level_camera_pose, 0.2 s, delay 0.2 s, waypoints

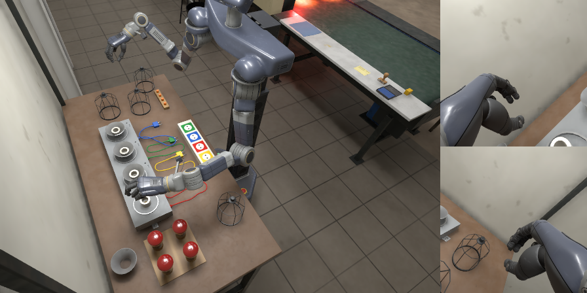R -487 839 1221, -27 94 -21, -75 -34 -57, 20, tips 15 29 124, 24 65 126, 7 64 125, -10 40 66, -21 39 59. L -263 931 503, -62 78 -9, 77 62 11, 32, tips 14 -23 125, 24 -70 125, 6 -70 126, -10 -40 66, -21 -39 59. Base. Camera 1117, 5 78 62, 100 -6 0
R378710555473594479425466443020t500500500i500500500m500500500r500500500l500500500 L434733376438578491577562511032t500500500i500500500m500500500r500500500l500500500 B500500500

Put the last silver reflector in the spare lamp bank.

R378710555472594479425465444021t500499500r500500499 L434734364446580474572560534032r500500499
